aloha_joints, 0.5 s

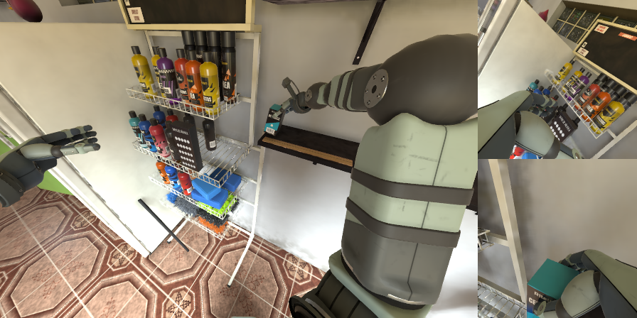R joints 161 12 -39 93 -23 -10 52, 579 -459 262, 61 38 -70, 53 -85 0, 48, tips 13 8 105, 18 69 105, 3 70 105, -10 70 102. L joints 144 61 66 125 21 10 37, 495 83 358, 24 -97 -6, -97 -24 8, 81, tips 13 10 103, 18 -89 104, 3 -89 105, -11 -90 102. Torso joints 813. Camera 129 -42 524, 67 -37 -64, -48 -88 0
[2.514, 1.072, 1.145, 2.175, 0.375, 0.181, 0.647, 1.00, 0.013, 0.010, 0.103, 0.018, -0.089, 0.104, 0.003, -0.089, 0.105, -0.011, -0.090, 0.102, 2.806, 0.205, -0.675, 1.618, -0.410, -0.171, 0.905, 0.60, 0.013, 0.008, 0.105, 0.018, 0.069, 0.105, 0.003, 0.070, 0.105, -0.010, 0.070, 0.102, 0.813]

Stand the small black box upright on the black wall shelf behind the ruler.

[2.514, 1.071, 1.145, 2.175, 0.375, 0.182, 0.647, 1.00, 0.013, 0.010, 0.103, 0.018, -0.089, 0.104, 0.003, -0.089, 0.105, -0.011, -0.090, 0.102, 2.798, 0.242, -0.693, 1.608, -0.423, -0.162, 0.875, 0.42, 0.015, 0.022, 0.104, 0.018, 0.062, 0.104, 0.004, 0.066, 0.104, -0.010, 0.069, 0.102, 0.813]
